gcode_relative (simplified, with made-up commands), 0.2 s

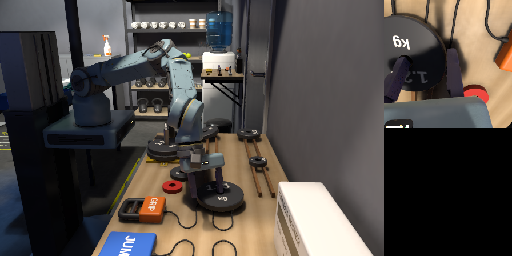R 524 -543 42, 14 -31 -94, -92 -40 -1, 58. Base. Camera 561 -1204 424, -7 95 -31, 100 7 -1

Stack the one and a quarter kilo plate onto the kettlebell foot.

G91 G1 X-0.8 Y1.6 Z-3.3 A0.9 B0.5 C0.0 S57.9
